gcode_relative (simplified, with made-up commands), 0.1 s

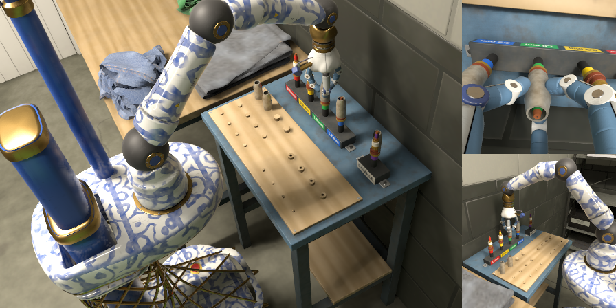R 594 53 122, 0 0 -100, 43 91 0, 20, tips 0 -19 146, 14 8 145, -16 10 145. Base. Camera 1 -877 1101, 19 65 -74, 89 -43 -14

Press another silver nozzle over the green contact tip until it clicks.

G91 G1 X-0.1 Y0.1 Z2.2 A0.0 B0.0 C0.0 S4.9
